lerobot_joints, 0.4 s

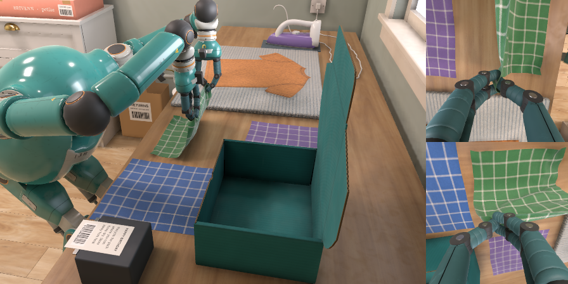R joints 138 42 -63 88 105 -99 -21, 503 43 896, 2 16 -99, -21 96 15, 0, tips 0 -4 145, 12 1 147, -12 2 146. L joints 122 92 -51 116 -65 99 -108, 461 239 895, 10 -16 -98, -98 -21 -6, 0, tips 0 3 144, 12 -2 147, -12 1 145. Torso joints 227. Base. Camera 953 -783 1382, -36 77 -53, 91 42 0
{"right_j1.pos": 138.1, "right_j2.pos": 41.7, "right_j3.pos": -62.7, "right_j4.pos": 88.1, "right_j5.pos": 104.7, "right_j6.pos": -99.0, "right_j7.pos": -21.0, "right_grip.pos": 0, "right_thumb_x.pos": 0.0, "right_thumb_y.pos": -4.4, "right_thumb_z.pos": 144.8, "right_index_x.pos": 11.5, "right_index_y.pos": 1.1, "right_index_z.pos": 146.8, "right_middle_x.pos": -11.5, "right_middle_y.pos": 2.5, "right_middle_z.pos": 145.8, "left_j1.pos": 122.3, "left_j2.pos": 91.7, "left_j3.pos": -50.9, "left_j4.pos": 116.4, "left_j5.pos": -65.3, "left_j6.pos": 99.4, "left_j7.pos": -108.0, "left_grip.pos": 0, "left_thumb_x.pos": 0.0, "left_thumb_y.pos": 2.6, "left_thumb_z.pos": 144.4, "left_index_x.pos": 11.5, "left_index_y.pos": -1.9, "left_index_z.pos": 147.4, "left_middle_x.pos": -11.5, "left_middle_y.pos": 1.0, "left_middle_z.pos": 145.1, "t1.pos": 227.2, "forward.pos": 0.0, "left.pos": 0.0, "turn_left.pos": 0.0}

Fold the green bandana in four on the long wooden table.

{"right_j1.pos": 141.9, "right_j2.pos": 40.3, "right_j3.pos": -61.4, "right_j4.pos": 77.7, "right_j5.pos": 106.9, "right_j6.pos": -101.0, "right_j7.pos": -27.2, "right_grip.pos": 0, "right_thumb_x.pos": 0.0, "right_thumb_y.pos": 24.5, "right_thumb_z.pos": 125.7, "right_index_x.pos": 11.5, "right_index_y.pos": -23.7, "right_index_z.pos": 131.3, "right_middle_x.pos": -11.5, "right_middle_y.pos": -19.0, "right_middle_z.pos": 133.2, "left_j1.pos": 125.6, "left_j2.pos": 89.7, "left_j3.pos": -48.6, "left_j4.pos": 107.3, "left_j5.pos": -63.5, "left_j6.pos": 103.0, "left_j7.pos": -111.7, "left_grip.pos": 0, "left_thumb_x.pos": 0.0, "left_thumb_y.pos": -25.3, "left_thumb_z.pos": 125.1, "left_index_x.pos": 11.5, "left_index_y.pos": 23.6, "left_index_z.pos": 131.8, "left_middle_x.pos": -11.5, "left_middle_y.pos": 21.7, "left_middle_z.pos": 132.1, "t1.pos": 227.8, "forward.pos": 0.0, "left.pos": 0.0, "turn_left.pos": 0.0}
